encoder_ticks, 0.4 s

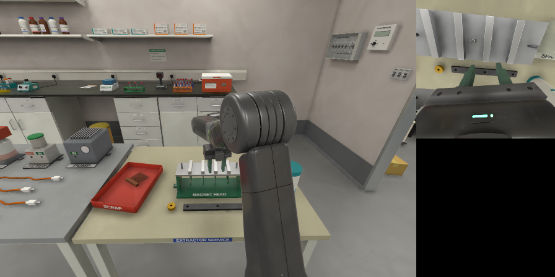R joints -57 36 69 -1 72 7, 420 438 146, 4 4 -100, 77 -64 0, 47. Torso joints 428. Camera -98 60 625, 69 56 -46, 63 -77 0
1396,2461,2828,2042,2868,2127,47,428

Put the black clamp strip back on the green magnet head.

1388,2417,2892,2050,2858,1940,47,428
